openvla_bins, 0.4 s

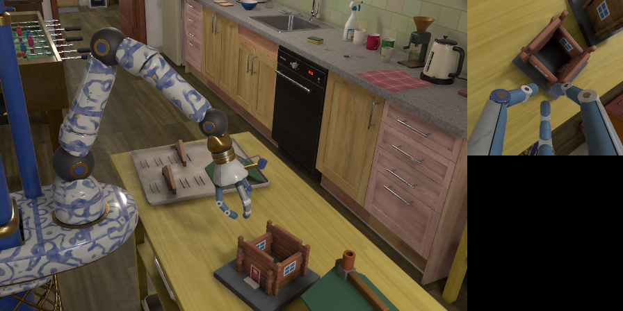R 22 149 1255, 29 92 26, -54 39 -75, 28, tips 0 -22 147, 19 11 146, -19 11 147. Base. Camera 900, 4 -88 -47

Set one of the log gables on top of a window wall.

99 95 193 141 79 123 49 128 128 128 128 128 128 128 128 128 128 128 128
